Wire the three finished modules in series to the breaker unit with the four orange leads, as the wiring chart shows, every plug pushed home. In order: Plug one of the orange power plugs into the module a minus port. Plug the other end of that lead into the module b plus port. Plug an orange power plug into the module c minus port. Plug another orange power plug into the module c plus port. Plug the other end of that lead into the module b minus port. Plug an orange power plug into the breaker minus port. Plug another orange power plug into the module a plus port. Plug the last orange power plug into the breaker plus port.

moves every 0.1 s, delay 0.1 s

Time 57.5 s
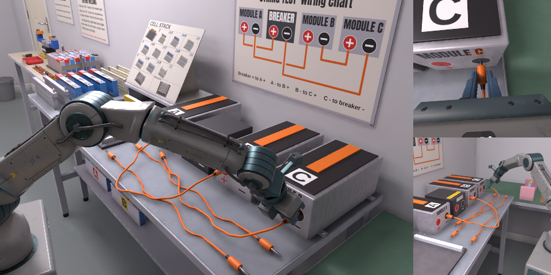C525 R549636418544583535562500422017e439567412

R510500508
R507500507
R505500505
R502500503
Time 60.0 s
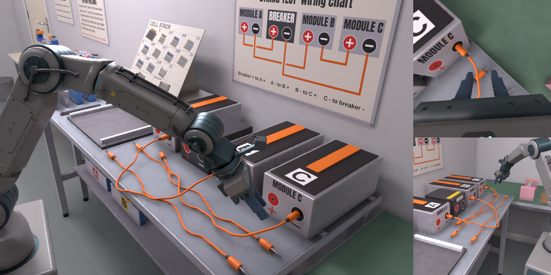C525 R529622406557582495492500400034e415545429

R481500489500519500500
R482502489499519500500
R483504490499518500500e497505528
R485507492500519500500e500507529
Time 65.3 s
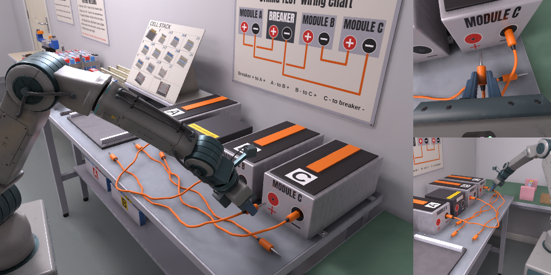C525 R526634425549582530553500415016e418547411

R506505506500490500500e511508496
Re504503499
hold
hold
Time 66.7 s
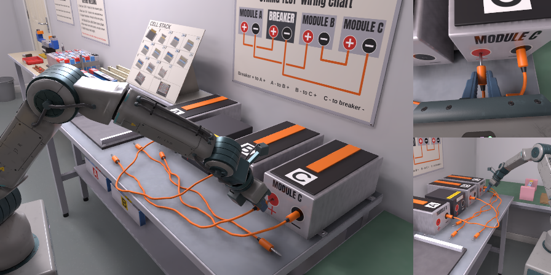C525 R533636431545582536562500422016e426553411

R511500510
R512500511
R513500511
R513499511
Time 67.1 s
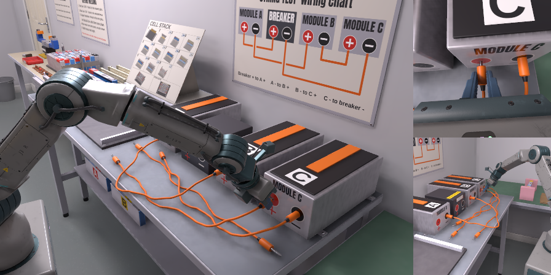C525 R536636434544583535562500422016e429556413

R513500511
R507499507
hold
R504499505
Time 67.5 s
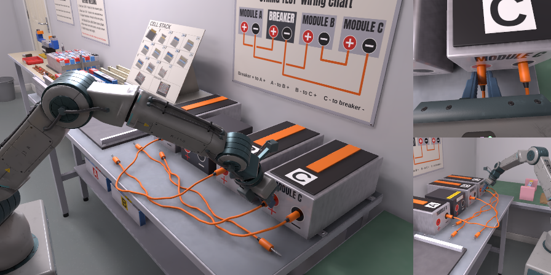C525 R538636436544583535562500422016e431557414

R502499503
R500499501
R498499500
R498499499
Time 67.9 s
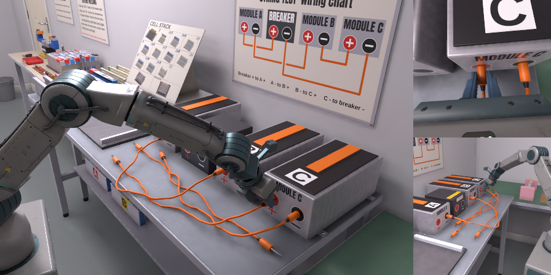C525 R538636436545582535562500422016e430556414

hold
hold
R499499500500500500518
R499498500
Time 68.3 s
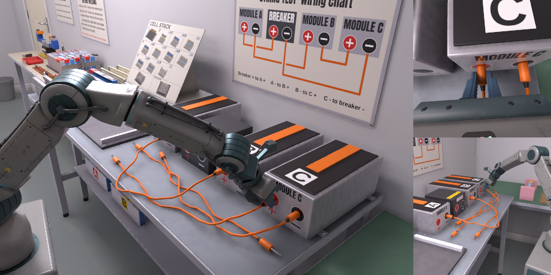C525 R538636436545582535562500421017e430556413

R494489498500499500500
R487480496500497500500
R473475497500493500500
R460477500500488500500
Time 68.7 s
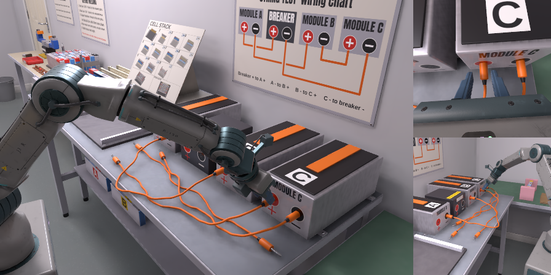C525 R532629435544582537566499425034e424551412

R453480507500485500500
R450484514500484500500
R450489522500484501500
R451493527501484501500
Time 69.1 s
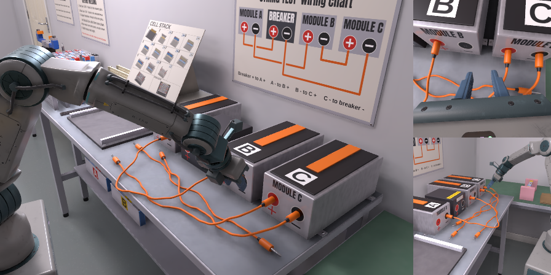C525 R514623438536582545579498439034e413544410

R453498531501484501500
R455500532500484501500
R455500533500484500500
R455500534500485500500
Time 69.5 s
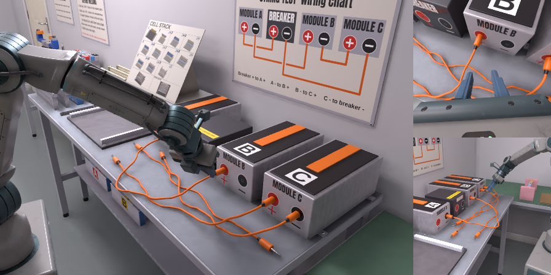C525 R494622451524582552591499459034e402538412

R455500533500485501500
R455500533500484501500
R455500532500484501500
R455500533500485500500
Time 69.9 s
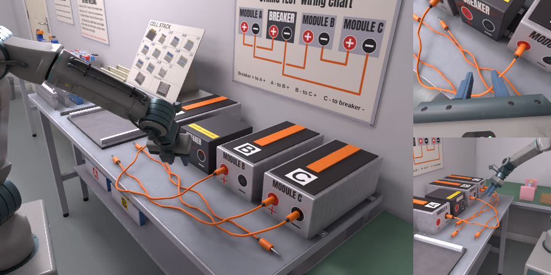C525 R475622465512582556598499480034e392534417

R455500533500485500500
R456500533500485501500
R456500532500485501500
R456500532500485500500
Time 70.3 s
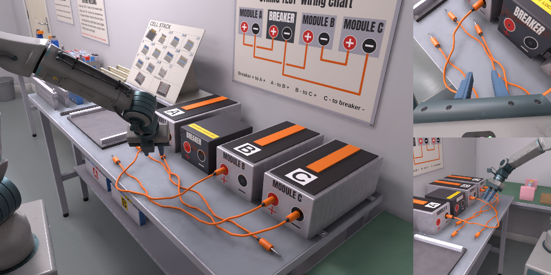C525 R456622479499582557600499502034e384532421

R455500533500484500500
R456502533500484501500
R459506533501485501500
R460512533501485500500
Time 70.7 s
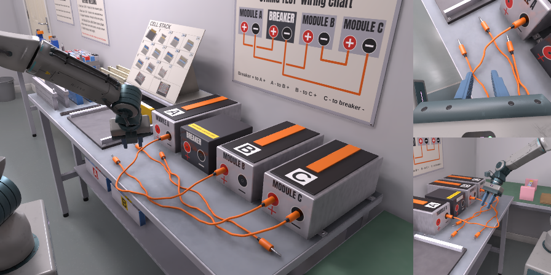C525 R437623494486582555597500525034e378531424

R464518533500485500500
R469522531500485500500
R476522526500488501500
R483518520500491500500
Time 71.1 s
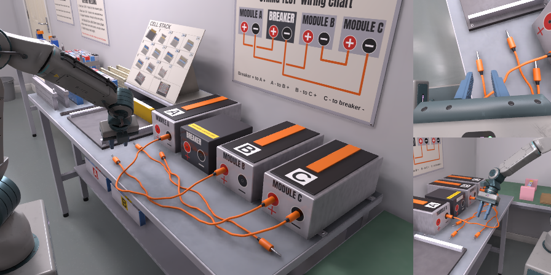C525 R422631507474582551589500546034e384532427

R491510511500495500500
hold
R500500500
hold
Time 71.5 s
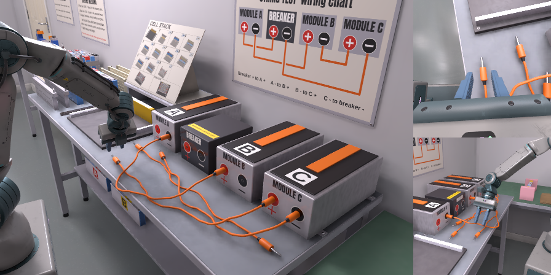C525 R419634511471582549586500551034e390534428

R500502500
R499509502500499500500
R498518505500497500500
R497526506500497500500
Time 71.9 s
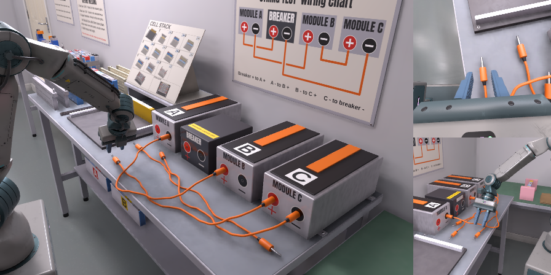C525 R418638512470582549585500553034e394535429

R497528504500497500500
R498523502
R500517501
R500509500
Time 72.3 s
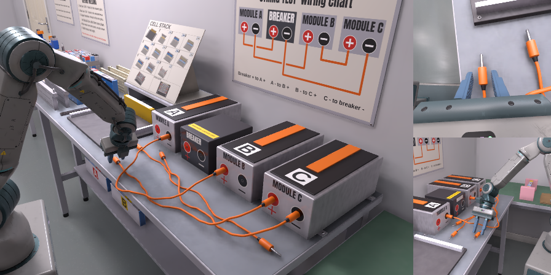C525 R417648514468582548583500555034e402538431

hold
hold
R500500500500500500466
hold
hold
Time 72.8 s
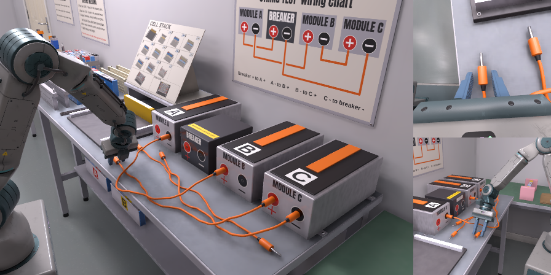C525 R417649514469582548583500555023e404539431

hold
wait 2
R502487498500502500500
R504473495500505500500
R506460491500509500500
